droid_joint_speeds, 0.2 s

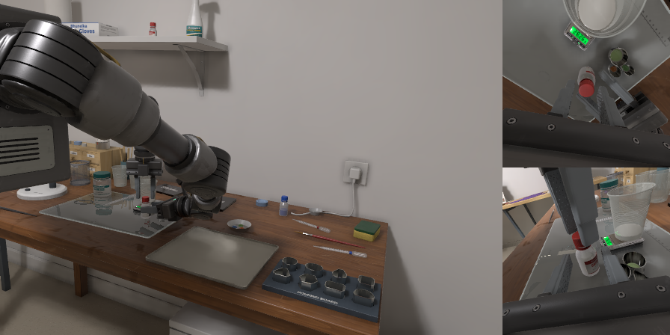R joints 60 5 -105 46 -2 52 -124, 553 106 804, -17 96 -21, 98 18 0, 46. L joints 98 9 -126 87 -56 9 -151, 550 124 846, 0 0 -100, 65 -76 0, 36. Torso joints 734. Base. Camera -191 -743 1209, 83 51 -22, 54 -84 6

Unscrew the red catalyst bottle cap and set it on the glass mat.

[-0.02, -0.09, 0.00, -0.09, 0.01, -0.01, 0.01, 0.58, -0.06, -0.02, -0.03, -0.07, 0.04, 0.00, -0.06, 0.68, -0.001, 0.000, 0.000, 0.00]
